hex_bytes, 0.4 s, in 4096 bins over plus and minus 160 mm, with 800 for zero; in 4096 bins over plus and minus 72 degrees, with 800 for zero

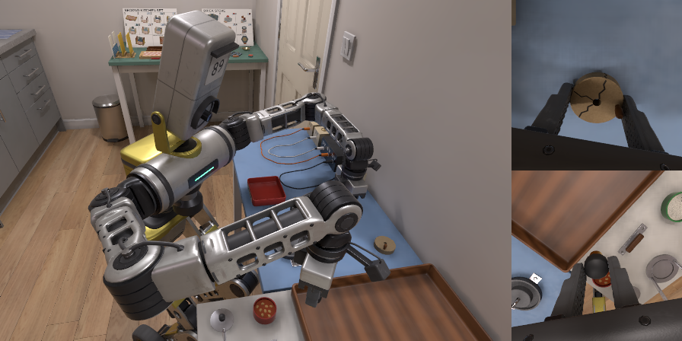R 124 504 326, 0 100 0, -41 0 -91, 27. L 299 641 718, 0 100 0, 19 0 -98, 55. Base. Camera 663, 2 58 81, 100 -3 0

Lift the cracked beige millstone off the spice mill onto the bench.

800800800800800800CF97FE8018418008008005C8800800800
